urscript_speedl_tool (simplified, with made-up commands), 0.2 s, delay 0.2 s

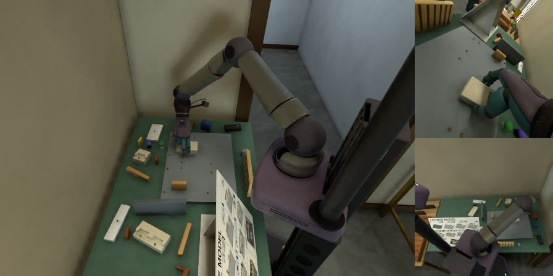R -58 841 850, 4 100 -1, 1 -1 -100, 53, tips 16 13 124, 24 81 125, 6 81 125, -10 43 56, -22 42 50. Base. Camera 889, 3 68 73, 100 -4 0

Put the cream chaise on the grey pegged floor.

speedl(in_tool([0.000, 0.000, 0.000, 0.00, 0.00, 0.00]), a=5)
rq_move(102)
set_thumb([0.000, -0.047, 0.000])
set_index([-0.001, 0.032, 0.000])
set_middle([0.001, 0.032, 0.000])
set_ring([0.000, 0.000, 0.000])
set_little([0.000, 0.000, 0.000])
set_base([0.000, 0.000, 0.00])
